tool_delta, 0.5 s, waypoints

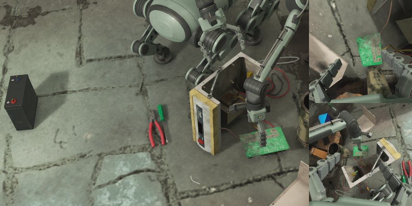R 121 1249 1272, 33 80 -51, -92 39 2, 116. L 215 1503 1106, 6 100 -6, -18 7 98, 116. Camera 1668, -8 76 65, 99 11 0

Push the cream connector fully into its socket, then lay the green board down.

R500500500 L498496493499500500500
